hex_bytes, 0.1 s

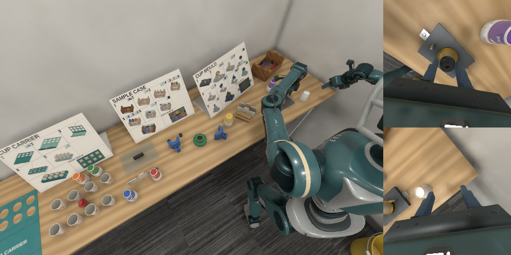R 757 822 740, -1 90 43, 100 -1 4, 63. L 498 862 715, 0 100 0, 50 0 87, 42. Base. Camera 936, -7 85 52, 100 8 0

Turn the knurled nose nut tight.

8008008008008008006C68008008007F77FF5739EE800800800
